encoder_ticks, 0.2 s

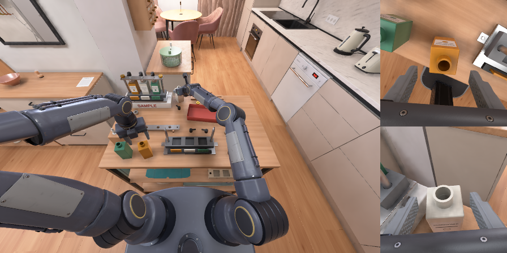R joints -11 81 20 33 -29 19 -12, 821 78 111, 72 45 -53, 52 -85 0, 72. L joints 26 8 31 116 -28 62 -139, 364 243 165, 0 0 -100, 37 -93 0, 72. Torso joints 577. Base. Head 0 53. Camera 48 1 683, 60 0 -80, 0 -100 0
1927,2965,2270,2420,1717,2268,1909,72,2341,2136,2405,3371,1735,2751,469,72,577,0,0,2048,2048,2647

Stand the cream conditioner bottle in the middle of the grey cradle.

1922,3016,2297,2338,1722,2295,1871,72,2341,2136,2405,3372,1735,2751,468,72,577,0,0,2048,2049,2646
